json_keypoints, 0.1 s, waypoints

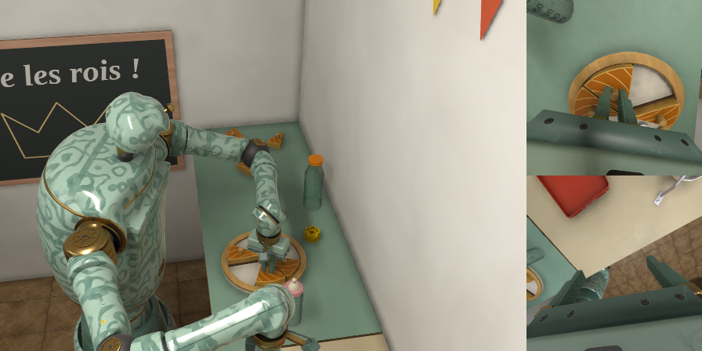R 523 -410 251, 0 0 -100, 0 -100 0, 110. L 460 61 56, 1 1 -100, -97 25 -1, 14. Base. Camera 602 -1085 1293, -11 78 -61, 99 14 1
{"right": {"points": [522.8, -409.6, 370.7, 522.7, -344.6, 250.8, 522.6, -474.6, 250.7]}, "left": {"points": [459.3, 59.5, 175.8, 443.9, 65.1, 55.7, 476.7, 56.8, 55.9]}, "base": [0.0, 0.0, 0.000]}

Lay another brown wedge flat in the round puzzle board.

{"right": {"points": [522.5, -409.7, 370.7, 522.5, -344.6, 250.7, 522.4, -474.6, 250.7]}, "left": {"points": [459.6, 60.6, 173.0, 451.3, 63.4, 52.9, 470.7, 58.5, 53.1]}, "base": [0.1, -0.9, 0.000]}
